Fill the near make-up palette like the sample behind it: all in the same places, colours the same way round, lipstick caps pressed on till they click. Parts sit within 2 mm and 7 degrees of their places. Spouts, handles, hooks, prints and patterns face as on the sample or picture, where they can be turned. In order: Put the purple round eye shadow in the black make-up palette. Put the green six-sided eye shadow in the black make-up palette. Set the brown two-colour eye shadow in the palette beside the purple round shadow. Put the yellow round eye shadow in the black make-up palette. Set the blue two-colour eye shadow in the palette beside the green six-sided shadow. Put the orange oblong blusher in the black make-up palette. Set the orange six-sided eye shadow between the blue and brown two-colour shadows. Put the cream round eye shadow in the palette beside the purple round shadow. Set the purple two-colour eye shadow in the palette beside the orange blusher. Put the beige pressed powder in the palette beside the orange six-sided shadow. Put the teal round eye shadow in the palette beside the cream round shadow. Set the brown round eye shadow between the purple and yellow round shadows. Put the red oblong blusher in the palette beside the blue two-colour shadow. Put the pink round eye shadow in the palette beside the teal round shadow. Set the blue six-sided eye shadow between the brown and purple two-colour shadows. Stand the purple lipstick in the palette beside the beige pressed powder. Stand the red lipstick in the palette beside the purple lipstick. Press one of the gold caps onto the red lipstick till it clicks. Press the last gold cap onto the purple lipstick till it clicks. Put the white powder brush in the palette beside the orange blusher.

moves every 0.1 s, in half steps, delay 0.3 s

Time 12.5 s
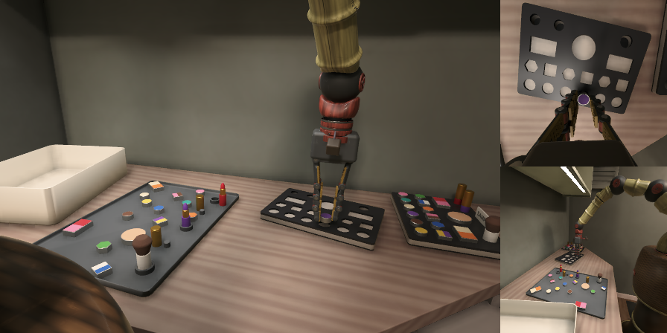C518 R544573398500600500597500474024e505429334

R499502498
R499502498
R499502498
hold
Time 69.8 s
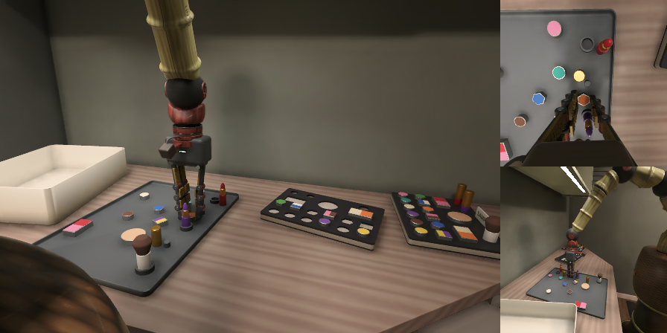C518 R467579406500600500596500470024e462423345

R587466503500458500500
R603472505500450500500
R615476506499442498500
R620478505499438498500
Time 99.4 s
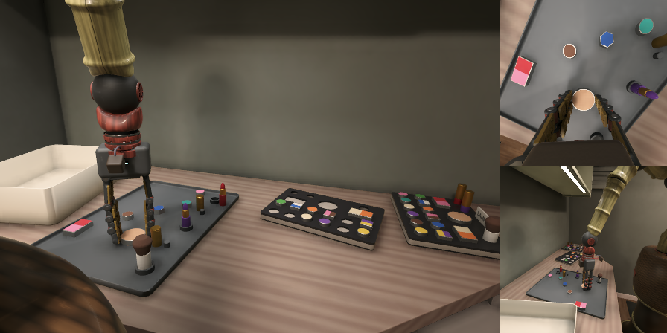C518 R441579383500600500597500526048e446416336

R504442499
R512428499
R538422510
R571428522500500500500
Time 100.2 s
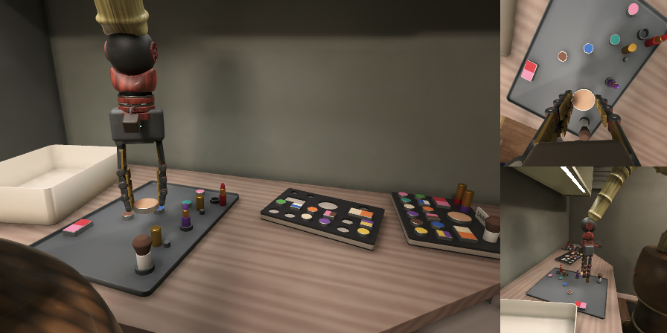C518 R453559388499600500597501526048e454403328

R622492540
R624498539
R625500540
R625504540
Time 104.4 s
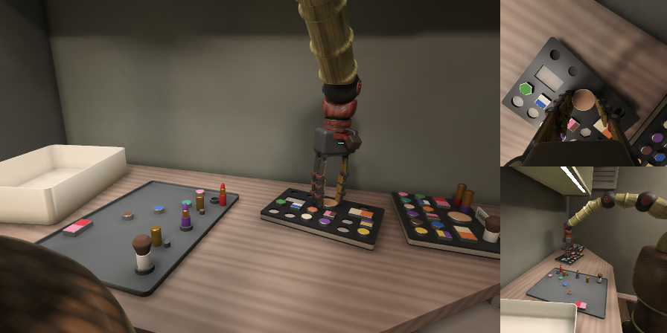C518 R552576424499600500597500526048e508451345

hold
hold
hold
hold
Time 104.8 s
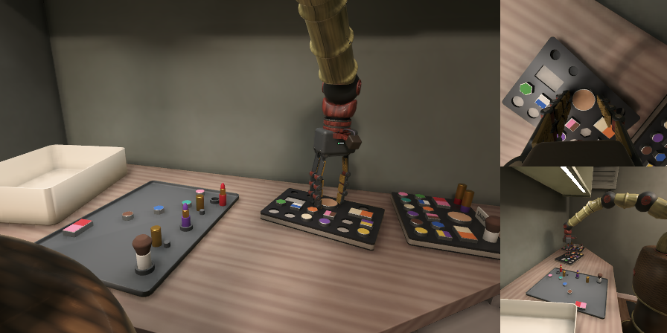C518 R552576424499600500597501526055e508451345

hold
R499484498
R496468498
R477450499500498500500
R454442497500496500483
R427442499500494500500
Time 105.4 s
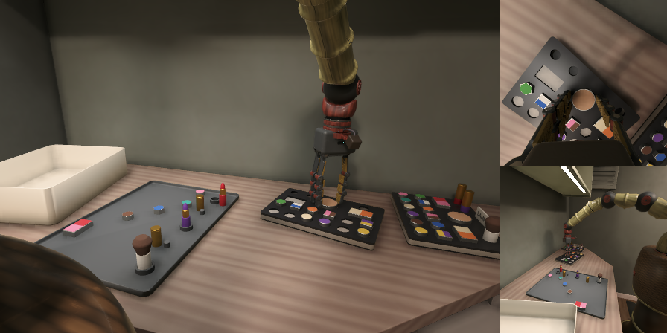C518 R552575424499600500597501526054e507449345

R405446500500492500500
R384456500500492500500
R376462500498492501500
R372470501498492501500
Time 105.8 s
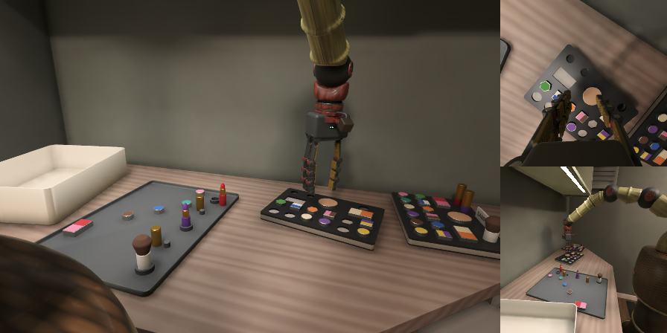C518 R542564424500600501596500529054e499436343

R372476501498490501500
R371484499499490503500
R372490501499490503500
R372498501499490503500
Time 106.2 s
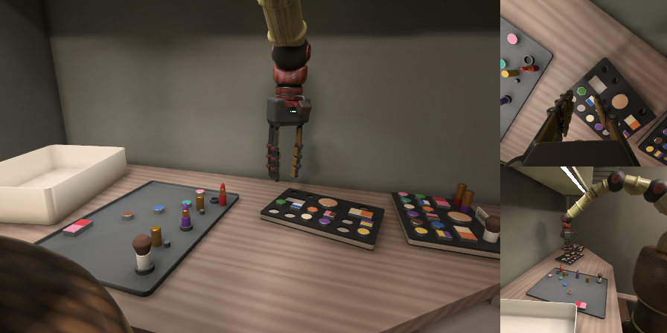C518 R516557424500600500594499535037e485425343

R372506501500490500500
R374518500500490500500
R378528499501490502500
R397542498499492503500
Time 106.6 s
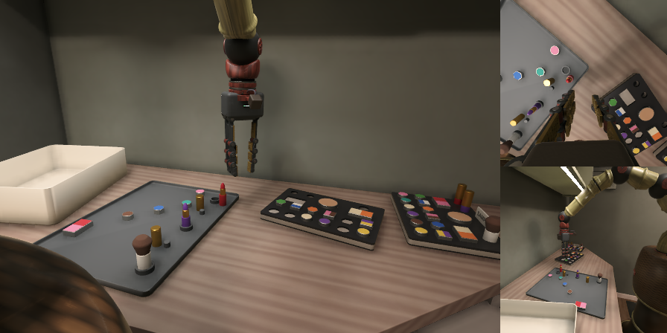C518 R489557424500600500591500542037e471420344

R420552497499492503500
R450552501501494502500
R473548496501494502500
R491534497
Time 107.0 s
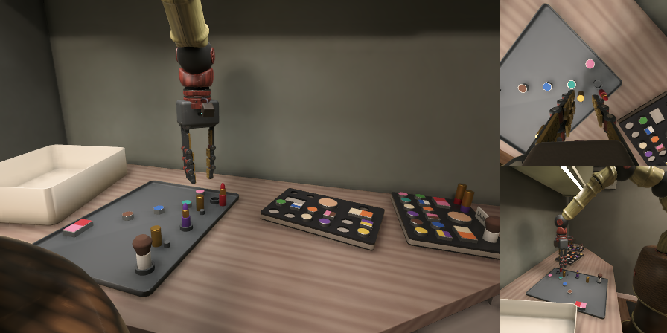C518 R465564424501600500588500547037e459424347

R497522495
hold
R501498497
hold
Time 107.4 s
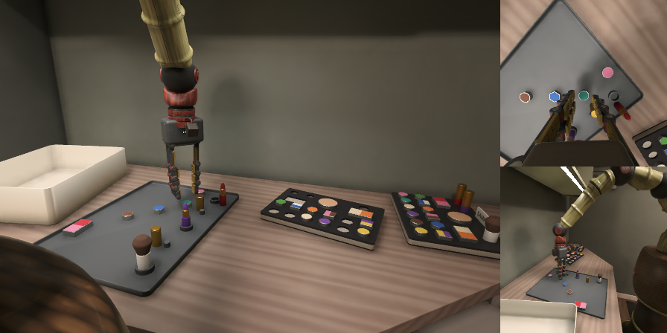C518 R460574424500600500586500550037e457429349

hold
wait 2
R505496497
hold
R503496498
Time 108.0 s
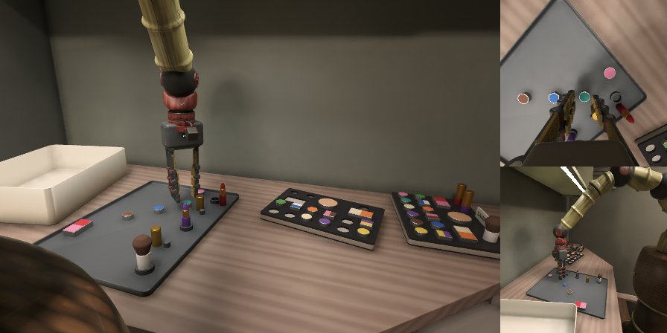C518 R459574424500600500586500550037e457430350

hold
hold
R501506497
R502516499
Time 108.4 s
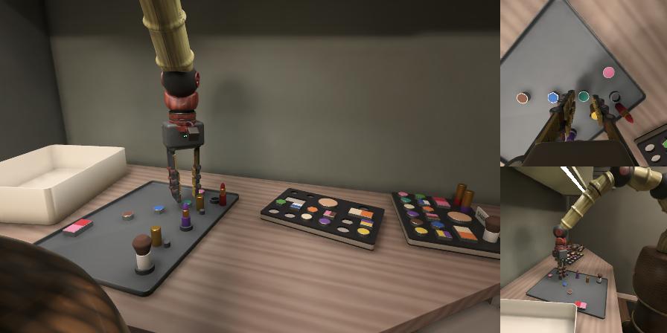C518 R460574424500600500586500550037e458430350

R502520496
R502514499500500500480
R501506497
R501500497
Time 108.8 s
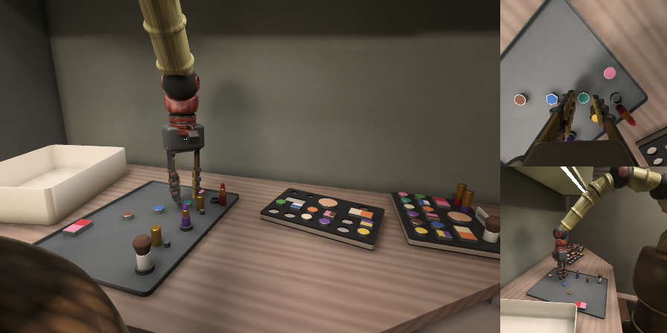C518 R460577424500600500586500550037e458432351

hold
hold
hold
hold
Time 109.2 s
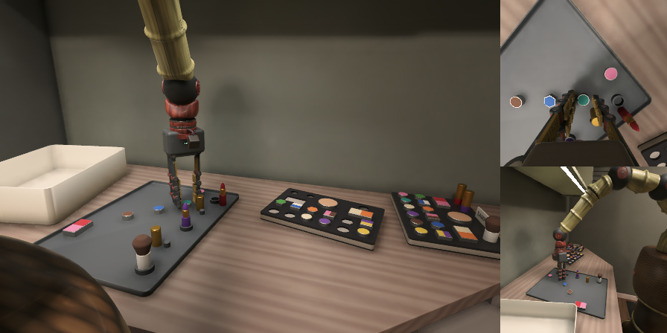C518 R460579424500600500586500550035e458433351

hold
hold
R501496497500500500492
hold
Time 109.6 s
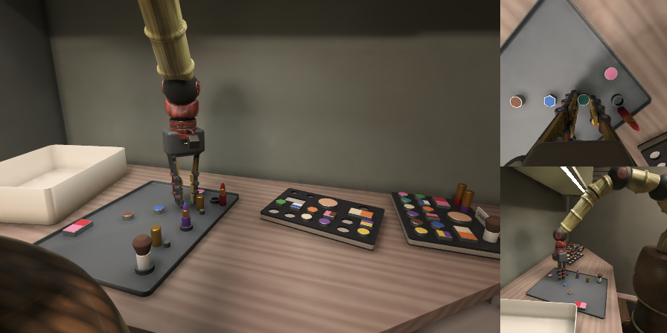C518 R460579424500600500586500550024e458433351

hold
R502482496
R502466496
R505440497501504502500
R513424494500506500500
R541416489500508500500
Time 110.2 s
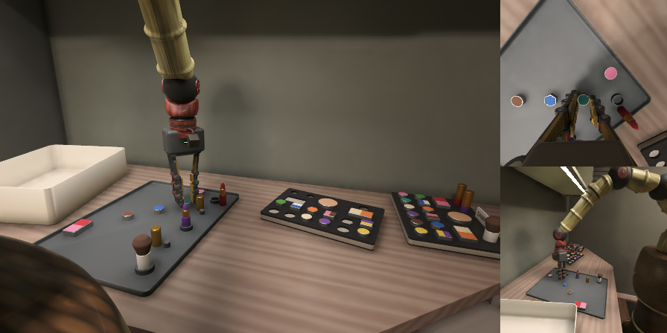C518 R460576424500600500586500550024e458431350

R575426478498510501500
R606450471498512501500
R626474464500512500500
R632494463499512498500
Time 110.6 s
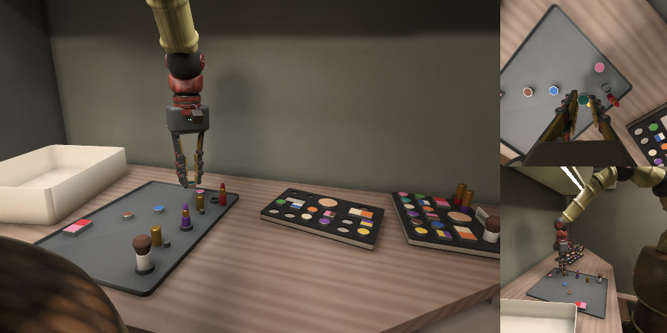C518 R468561422500600500589500545024e462420344

R632506463499512498500
R630518464499512498500
R626526464502512499500
R615532467501512497500
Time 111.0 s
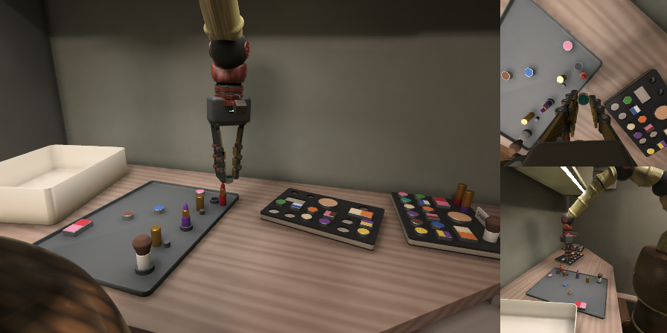C518 R494559416499600500593501537024e476418340

R599536471501510497500
R575536478499508498500
R550532485502508499500
R528524491
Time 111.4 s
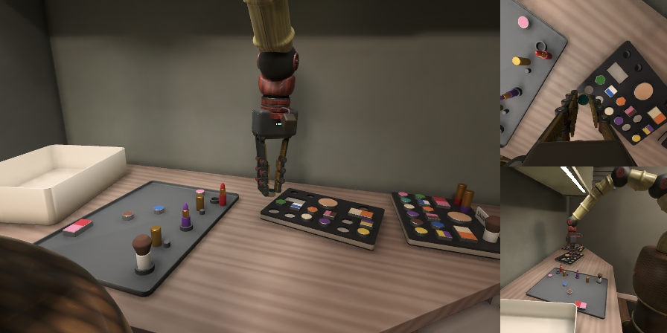C518 R518566410499600500596501530024e490424339

R511516495
R503506498
hold
Re507508517
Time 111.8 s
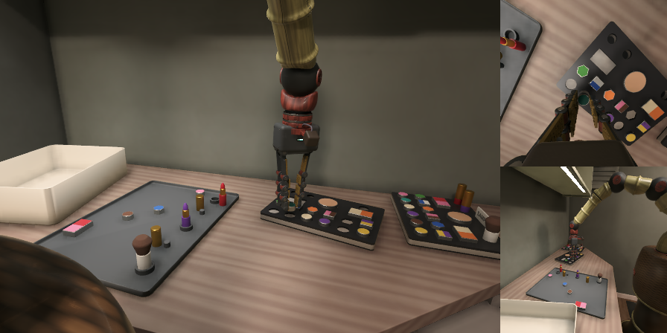C518 R526572408499600500597501526024e494428339

hold
hold
hold
hold
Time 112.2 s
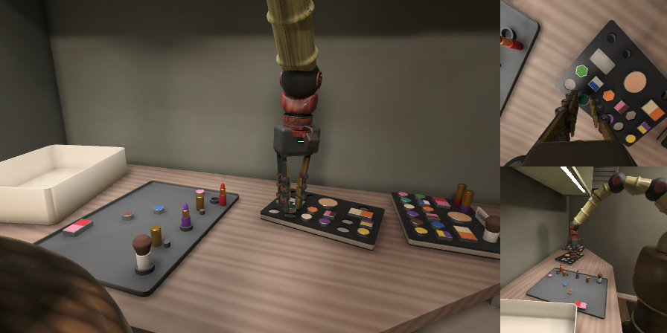C518 R526572408500600500596500526024e495428340

hold
R498498497
hold
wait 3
R499500498
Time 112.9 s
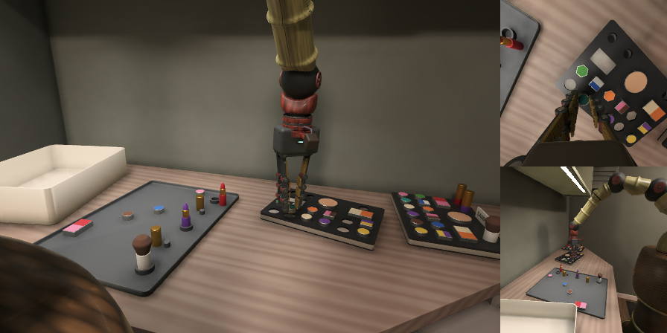C518 R526572408500600500596500526024e495428340

R498506497
R499508496
R501508497
R501506497
R501508497
R501504497
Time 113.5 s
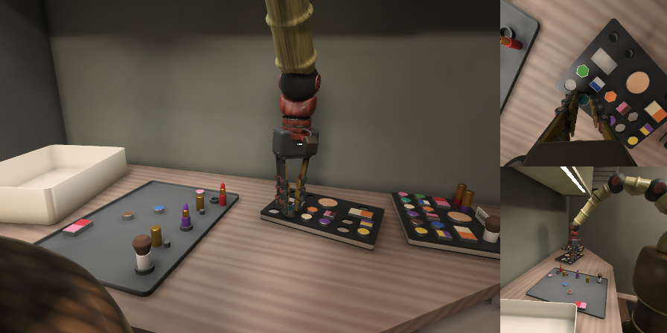C518 R526574408500600500596500526024e495429340

hold
hold
R499498498500500500510
R499498498500500500505
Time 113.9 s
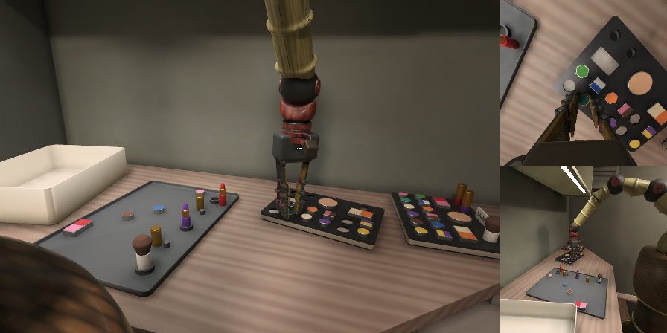C518 R526576408500600500596500526024e495431341

hold
hold
hold
hold
hold
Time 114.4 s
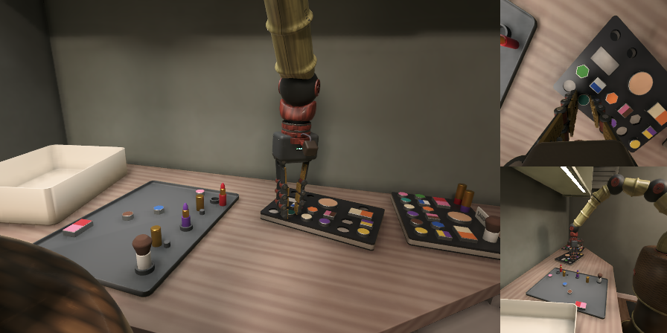C518 R526576408500600500596500526032e495431341

hold
hold
R501496497
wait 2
R499484498
R495468496
R477452499
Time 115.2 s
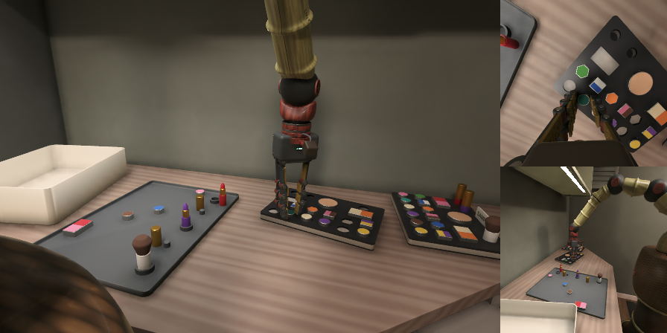C518 R526576408500600500596500526029e495431341

R453448496500500500508
R423450497
R401458498
R382466498
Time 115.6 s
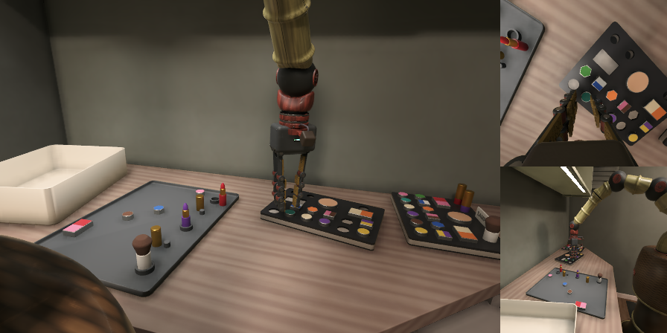C518 R521568408500600501596500526029e491424339

R374474497498500501500
R371480496
R372486498
R372490498
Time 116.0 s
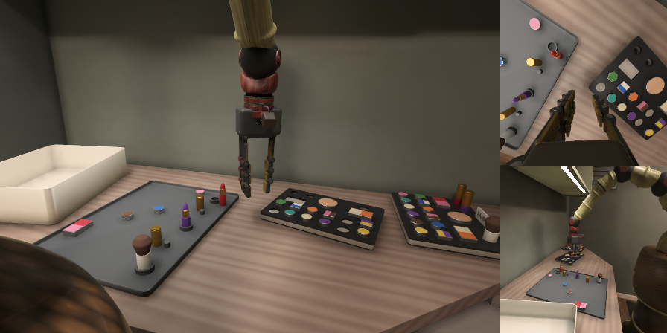C518 R498562407500600500597500526037e478415337

R370496495
R371502496
R373508495
R374512497
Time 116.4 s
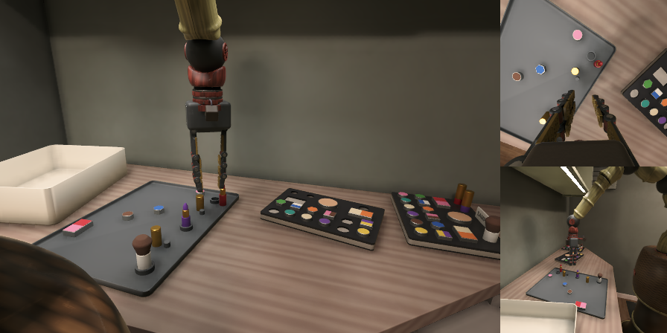C518 R471560407500600500597500526037e463412337

R377518497
R388528497
R406536497
R434540496
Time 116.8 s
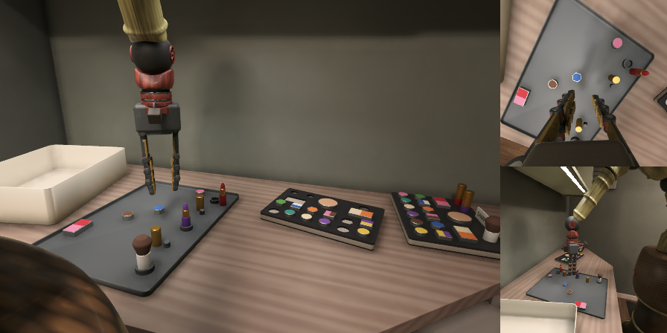C518 R445563406501600500597499526037e449413338

R460538498
R482528498
R493518497
hold
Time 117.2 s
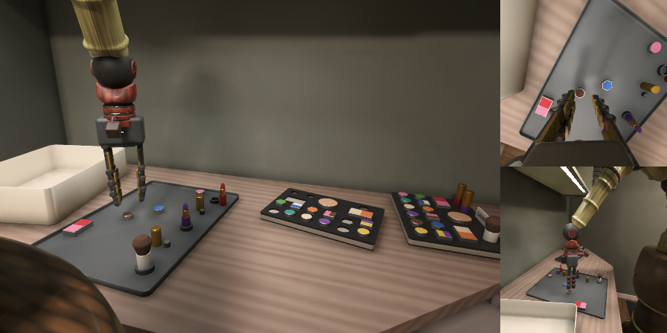C518 R429571406501600500597500526037e440419341

hold
hold
R501496497
hold
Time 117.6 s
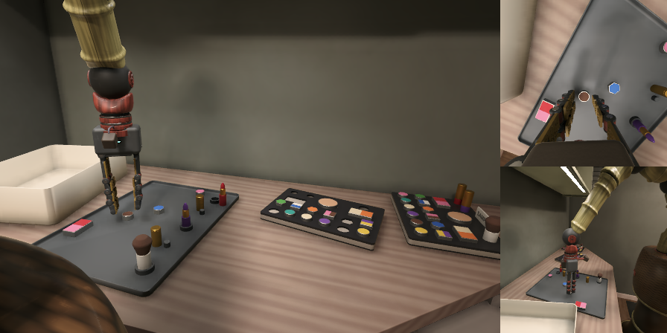C518 R428574406500600500597500526037e439421342

hold
R503496498
hold
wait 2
R501508497
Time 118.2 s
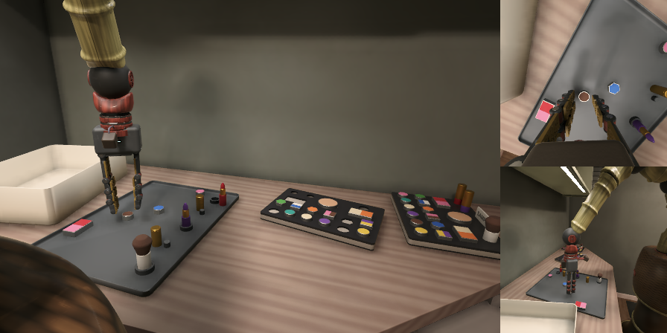C518 R429574406500600500597500526037e439421343

R502518496
R502520496
R502514499500500500480
R501508497
hold
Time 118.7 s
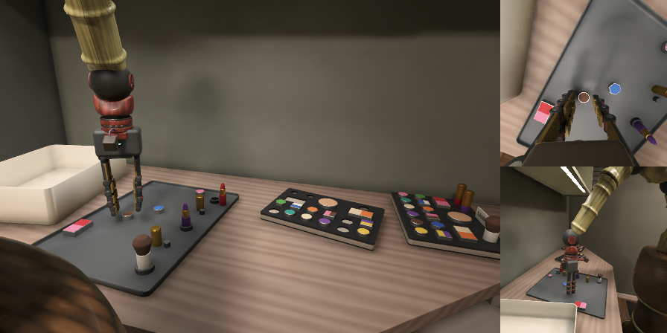C518 R429577406500600500597500526037e439423344

hold
hold
hold
hold
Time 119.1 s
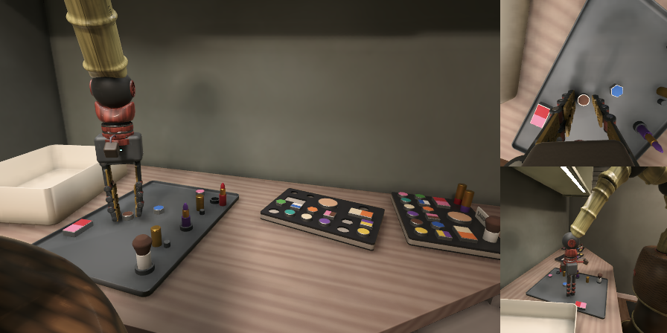C518 R429579406500600500597500526037e439424344

hold
hold
R501498497500500500492
hold
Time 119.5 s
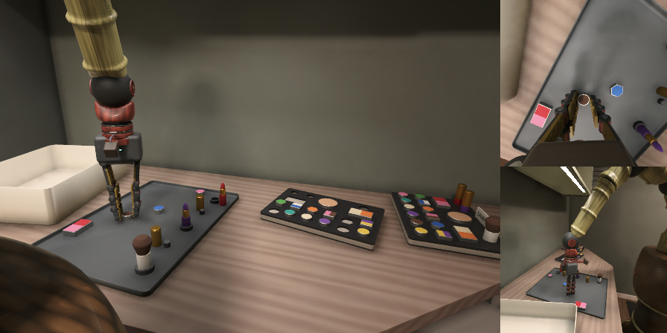C518 R429579406500600500597500526024e439424344

Re499502513
hold
hold
R503484498
R505468497500502500500
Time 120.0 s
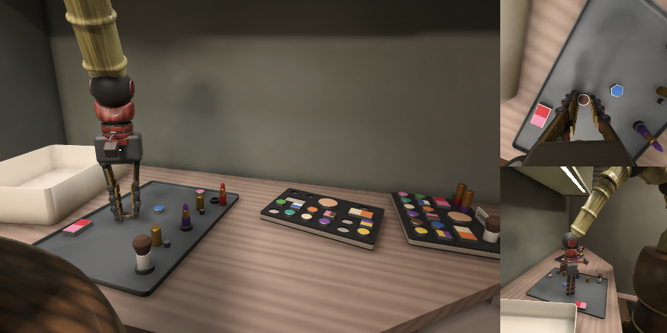C518 R429579406500600500597500526024e439424345

R515444497500514500500
R532430493500526500500
R559422491500536500500
R586428487500544500500
